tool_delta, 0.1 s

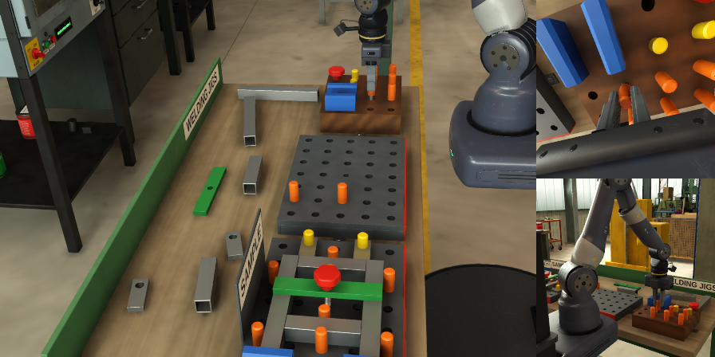R 216 744 1577, 0 100 0, 17 0 98, 18. Base. Camera 842, -3 54 84, 100 6 0

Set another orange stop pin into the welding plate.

R498492478500500500491
